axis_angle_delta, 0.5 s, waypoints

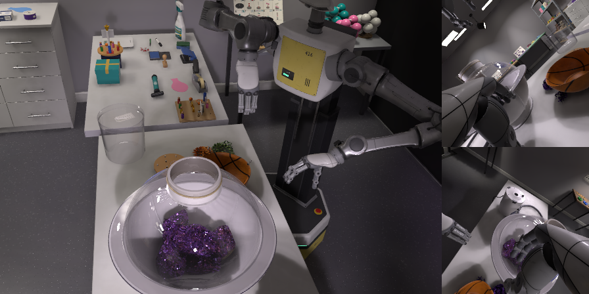R 633 126 522, -19 -18 -96, 69 67 -26, 40, tips 14 23 134, 25 78 135, 7 79 135, -11 79 132. L 513 316 221, 38 -13 -92, -70 61 -37, 104, tips 9 10 133, 25 -112 135, 6 -113 135, -11 -113 131. Base. Camera 1525 784 1204, -60 -51 -62, -68 73 5

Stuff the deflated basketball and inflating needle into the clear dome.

right position: 0.0 0.0 0.0; gripper: 4.0; thumb: 0.0 0.0 0.0; middle: -0.1 0.0 0.0
left position: -1.3 -0.1 -1.3; rotation: -0.56 0.64 0.53 9.6
base: 0.0 0.0 0.0
